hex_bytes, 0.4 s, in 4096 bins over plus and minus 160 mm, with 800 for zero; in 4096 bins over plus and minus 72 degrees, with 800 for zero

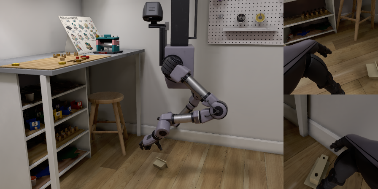R 145 904 2240, -34 94 2, 6 0 100, 96, tips 15 -12 123, 26 106 124, 5 106 125, -11 40 66, -27 37 60. L 53 740 1587, 16 91 39, 94 -3 -33, 96, tips 15 12 123, 26 -105 124, 5 -106 125, -11 -40 67, -27 -38 60. Base. Camera 998, 0 24 97, 100 1 0

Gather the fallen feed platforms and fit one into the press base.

7F280A9B8800800800000800800800800800800800800800800800800800800800800800800800800800000800800800800800800800800800800800800800800800800800800
